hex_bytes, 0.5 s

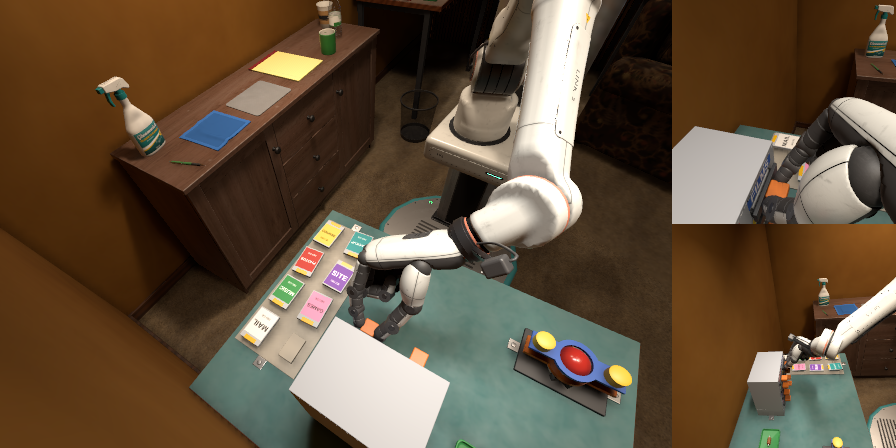R 22 517 202, -32 81 -49, -84 -1 54, 6, tips 23 47 177, 22 86 178, 9 64 90, -14 61 79, -31 60 72. Base. Camera 719, -5 78 62, 100 7 0

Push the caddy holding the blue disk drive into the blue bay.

8B37FD863800800800FFF7F080E7F27FF7F97FE8008008008008008008008008007F87FF800
